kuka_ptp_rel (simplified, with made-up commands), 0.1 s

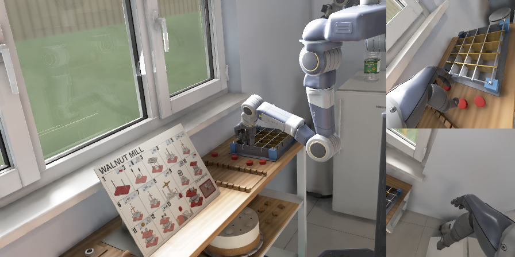R joints 74 84 -49 100 77 -96 18, 460 -374 422, 0 0 -100, 100 0 0, 96, tips 15 -12 123, 21 106 124, 4 106 125, -13 107 122, -28 104 102. L joints -4 2 12 106 21 -77 -33, 442 173 81, 0 -2 -100, -89 46 -1, 38, tips 15 -20 125, 24 -73 125, 7 -73 125, -10 -40 66, -22 -39 59. Torso joints 616. Base. Camera -590 1290 706, 74 -59 -33, -65 -75 -10

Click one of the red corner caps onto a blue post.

L: PTP_REL {A1 -0.02, A2 -1.25, A3 -0.09, A4 1.10, A5 -1.78, A6 0.86, A7 3.01}
